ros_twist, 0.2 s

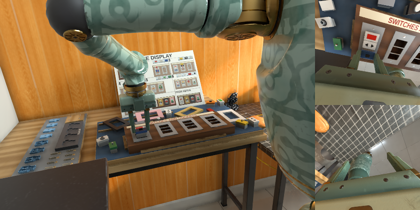R 465 -242 113, 0 0 -100, 0 -100 0, 110. L 215 512 86, 0 0 -100, 35 -94 0, 38. Base. Camera -437 348 408, 93 14 -34, 12 -99 -8

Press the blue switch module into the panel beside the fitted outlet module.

right_twist: {linear: {x: 0.000, y: 0.000, z: 0.000}, angular: {x: 0.00, y: 0.00, z: 0.00}}
right_gripper: {position: 0.110}
left_twist: {linear: {x: 0.001, y: 0.000, z: -0.030}, angular: {x: -0.01, y: -0.01, z: -0.04}}
left_gripper: {position: 0.027}
cmd_vel: {linear: {x: 0.000, y: 0.000}, angular: {z: 0.00}}
